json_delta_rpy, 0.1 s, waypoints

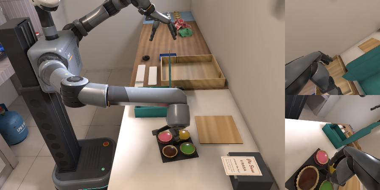R 600 -438 64, 20 1 -98, -8 100 0, 24, tips 17 25 123, 25 65 125, 6 66 124, -13 40 66. L 606 -24 336, 0 0 -100, -100 0 0, 96, tips 17 13 122, 29 -106 123, 6 -107 125, -18 -107 121. Base. Camera 478 -1053 712, 0 82 -57, 100 -5 -8

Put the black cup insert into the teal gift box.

{"right": {"position": {"x": 0.0, "y": -0.4, "z": -7.9}, "grip": 0.17, "thumb": {"thumb_x": 0.0, "thumb_y": 4.4, "thumb_z": -0.1}, "index": {"index_x": -0.4, "index_y": -0.4, "index_z": -0.1}, "middle": {"middle_x": 0.0, "middle_y": -0.3, "middle_z": -0.1}, "ring": {"ring_x": -0.1, "ring_y": 0.1, "ring_z": -0.1}}, "left": {"position": {"x": -0.3, "y": -0.3, "z": 0.1}, "rotation": {"roll": 0.0, "pitch": 0.1, "yaw": -0.8}}, "base": {"forward": -0.2, "left": 0.0, "turn_left": -0.1}}
